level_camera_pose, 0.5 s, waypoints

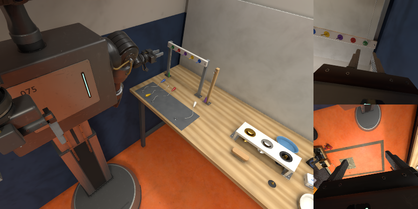R -244 325 172, 0 100 0, 72 0 69, 110. L 41 594 1107, 76 4 65, -65 0 76, 33. Base. Camera 883, 2 71 71, 100 -3 0
R439581293500600500572500569110 L510649527576504565435500576033 B500500500

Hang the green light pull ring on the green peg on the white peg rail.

done
